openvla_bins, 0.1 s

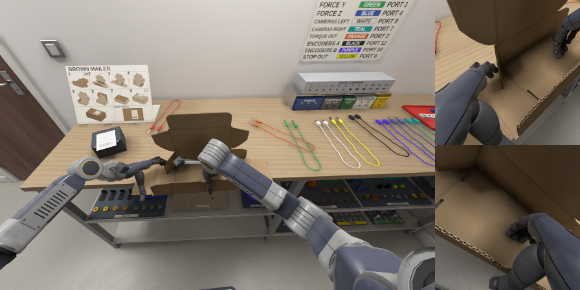R -30 144 662, 1 85 53, -7 -53 85, 74, tips 15 1 124, 20 90 125, 4 91 125, -12 93 121, -28 94 108. L -228 142 656, 45 73 51, -30 66 -69, 96, tips 15 36 106, 20 -131 106, 4 -130 108, -13 -131 104, -30 -124 85. Base. Head -5 44. Camera 1470, 0 -72 -70

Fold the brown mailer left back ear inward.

128 128 128 128 128 128 205 128 128 128 128 129 128 128 128 128 128 128 128 128 128 128 128 128 128 128 128 128 255 128 128 128 128 129 128 128 128 128 128 128 128 128 128 128 128 128 128 128 128
